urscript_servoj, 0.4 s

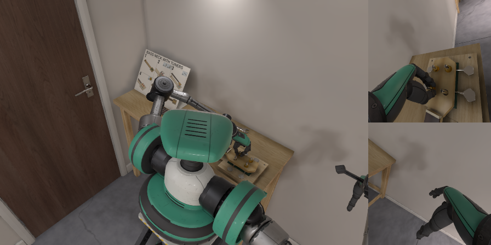R joints 96 103 -69 114 90 -71 12, 423 -459 1087, 1 -1 -100, 100 1 1, 96, tips 15 -11 123, 24 105 124, 6 105 125, -10 40 66, -21 39 59. L joints 121 38 -125 114 82 -31 29, 467 29 923, 0 2 -100, -62 78 1, 7, tips 16 -33 124, 24 -52 125, 6 -59 125, -11 -43 56, -22 -42 51. Torso joints 248. Base. Camera -373 -349 1890, 56 51 -65, 67 -74 0
servoj([1.6692, 1.7927, -1.2100, 1.9878, 1.5778, -1.2414, 0.2100]) # right
rq_move(0) # right
set_thumb([0.015, -0.011, 0.123]) # right
set_index([0.024, 0.105, 0.124]) # right
set_middle([0.006, 0.105, 0.125]) # right
set_ring([-0.010, 0.040, 0.066]) # right
set_little([-0.021, 0.039, 0.059]) # right
servoj([2.1201, 0.6690, -2.1877, 1.9955, 1.4235, -0.5482, 0.5077]) # left
rq_move(236) # left
set_thumb([0.016, -0.033, 0.124]) # left
set_index([0.024, -0.052, 0.125]) # left
set_middle([0.006, -0.059, 0.125]) # left
set_ring([-0.011, -0.043, 0.056]) # left
set_little([-0.022, -0.042, 0.051]) # left
set_torso([0.248])
set_base([0.000, 0.000, 0.0000])

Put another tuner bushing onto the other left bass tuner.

servoj([1.6681, 1.7922, -1.2116, 1.9862, 1.5775, -1.2400, 0.2087]) # right
set_thumb([0.015, -0.012, 0.123]) # right
set_index([0.023, 0.106, 0.124]) # right
set_middle([0.006, 0.106, 0.125]) # right
servoj([1.7453, 0.7274, -1.7786, 1.7611, 1.9464, -0.8485, -0.6350]) # left
rq_move(255) # left
set_thumb([0.016, -0.054, 0.117]) # left
set_index([0.022, -0.046, 0.123]) # left
set_middle([0.005, -0.045, 0.119]) # left
set_base([0.000, 0.000, 0.0005])
